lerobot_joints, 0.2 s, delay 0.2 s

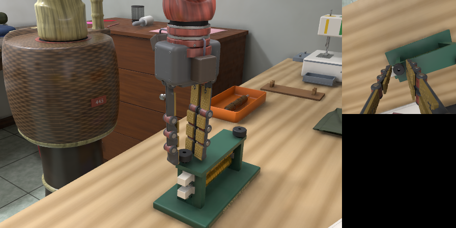R joints 18 45 20 58 0 56 -5, 747 -229 117, -1 0 -100, 22 98 0, 35. Torso joints 250. Camera 1055 -620 383, -61 70 -38, 75 66 1
{"j1.pos": 17.7, "j2.pos": 45.4, "j3.pos": 19.8, "j4.pos": 58.4, "j5.pos": -0.1, "j6.pos": 56.2, "j7.pos": -5.2, "grip.pos": 27, "t1.pos": 250.4}

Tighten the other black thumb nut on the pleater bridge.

{"j1.pos": 17.7, "j2.pos": 45.4, "j3.pos": 19.8, "j4.pos": 58.4, "j5.pos": -0.2, "j6.pos": 56.2, "j7.pos": -57.2, "grip.pos": 27, "t1.pos": 250.4}
